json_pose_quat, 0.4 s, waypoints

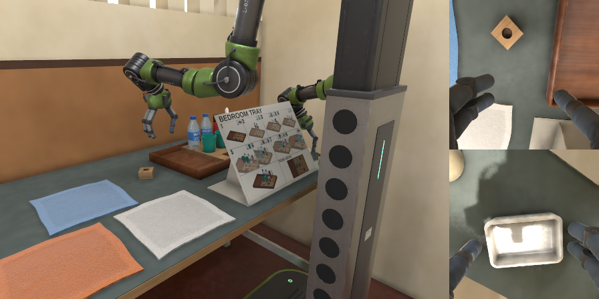R 248 -294 40, -7 12 -99, 78 62 2, 96, tips 0 -57 146, 12 56 147, -12 57 147. L 471 288 182, 0 0 -100, 3 -100 0, 66, tips 0 42 145, 12 -41 146, -12 -41 146. Base. Camera -427 836 448, 69 -66 -31, -69 -72 0
{"right": {"position": [0.248, -0.294, 0.040], "rotation": [0.059, -0.432, -0.899, -0.038], "gripper": 0.096, "thumb": [0.000, -0.057, 0.146], "index": [0.012, 0.056, 0.147], "middle": [-0.012, 0.057, 0.147]}, "left": {"position": [0.471, 0.288, 0.182], "rotation": [0.001, -1.000, -0.016, 0.000], "gripper": 0.066, "thumb": [0.000, 0.042, 0.145], "index": [0.012, -0.041, 0.146], "middle": [-0.012, -0.041, 0.146]}, "base": [0.000, 0.000, 0.000]}

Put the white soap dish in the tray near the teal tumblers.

{"right": {"position": [0.248, -0.294, 0.032], "gripper": 0.099, "thumb": [0.000, -0.059, 0.146], "index": [0.012, 0.057, 0.146], "middle": [-0.012, 0.058, 0.146]}, "left": {"gripper": 0.067, "thumb": [0.000, 0.042, 0.146]}}
